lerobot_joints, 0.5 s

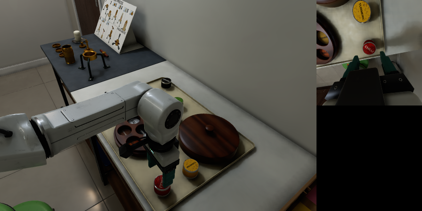R joints 105 68 -106 110 65 -84 9, 611 -382 950, 0 0 -100, 0 -100 0, 63. Torso joints 570. Base. Camera 419 -669 1469, 42 65 -63, 84 -54 0
{"j1.pos": 105.4, "j2.pos": 68.4, "j3.pos": -105.5, "j4.pos": 110.4, "j5.pos": 64.5, "j6.pos": -84.1, "j7.pos": 9.3, "grip.pos": 67, "t1.pos": 570.0, "forward.pos": 0.0, "left.pos": 0.0, "turn_left.pos": 0.0}

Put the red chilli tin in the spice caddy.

{"j1.pos": 104.3, "j2.pos": 66.7, "j3.pos": -107.0, "j4.pos": 107.4, "j5.pos": 62.5, "j6.pos": -82.0, "j7.pos": 8.6, "grip.pos": 67, "t1.pos": 569.6, "forward.pos": 0.0, "left.pos": 0.0, "turn_left.pos": 0.0}
